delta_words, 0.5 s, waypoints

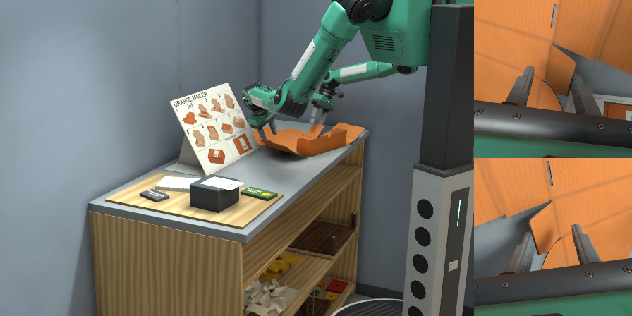R 348 669 2660, -32 90 -29, -66 -43 -62, 50. L 130 670 2456, 32 91 28, -66 43 -61, 50. Base. Camera 730, 0 30 95, 100 0 0

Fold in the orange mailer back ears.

R left 50 up 10 near 47 tipnear 1 tipleft 1 close 1 L right 51 up 9 away 48 tipaway 1 tipright 1 close 1 B500500500
